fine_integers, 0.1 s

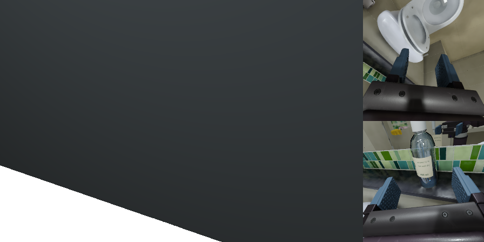R 633 -450 105, 89 -46 0, -46 -89 1, 94. L 583 -102 276, 0 0 -100, -9 100 0, 50. Camera 1535 -676 911, -80 24 -55, 32 95 -5
63266,-44972,10495,19552,-4605,19503,9359,58272,-10190,27573,-1483,31376,22,4978

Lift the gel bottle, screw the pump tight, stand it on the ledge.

done
